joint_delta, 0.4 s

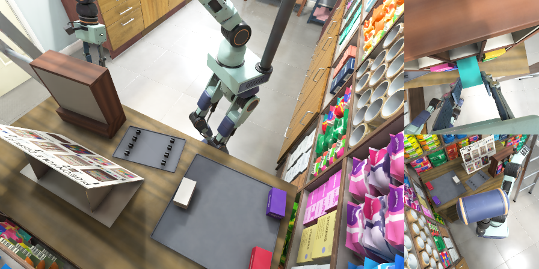R joints 9 39 -21 77 32 62 -76, 633 -164 1058, 23 18 -96, 61 -79 0, 52. Torso joints 397. Base. Camera 669 684 1656, -35 -46 -82, -85 52 7

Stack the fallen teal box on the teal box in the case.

R482536508444499506541498 B500500500
